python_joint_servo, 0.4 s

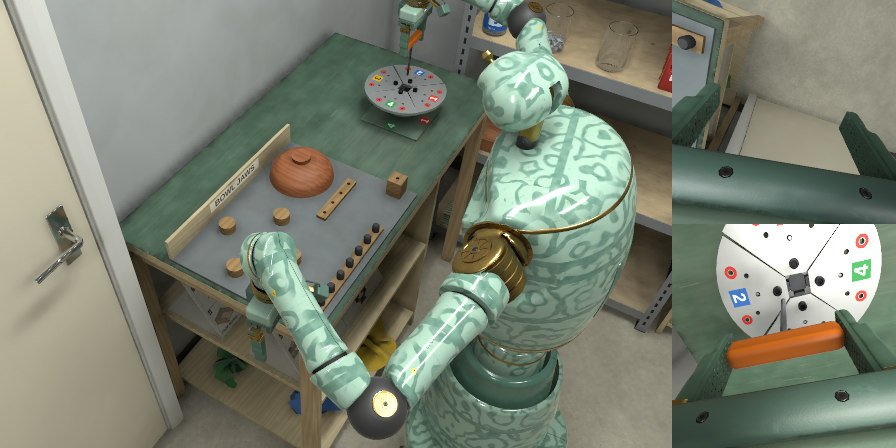R joints 125 73 -98 82 144 -133 66, 484 -513 225, 1 1 -100, 13 99 1, 89. L joints 64 75 -32 113 150 -148 94, 422 420 169, -1 0 -100, -1 100 0, 110. Torso joints 249. Base. Camera 74 994 1178, 26 -63 -74, -92 -40 2
right.servo_j([2.189, 1.269, -1.705, 1.429, 2.518, -2.323, 1.150])
right.gripper.move(0.089)
left.servo_j([1.109, 1.308, -0.562, 1.966, 2.615, -2.591, 1.638])
left.gripper.move(0.110)
torso.move(0.249)
base.move(0.000, 0.000, 0.000)

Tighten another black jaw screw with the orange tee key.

right.servo_j([2.064, 1.243, -1.539, 1.410, 2.533, -2.406, 0.362])
right.gripper.move(0.079)
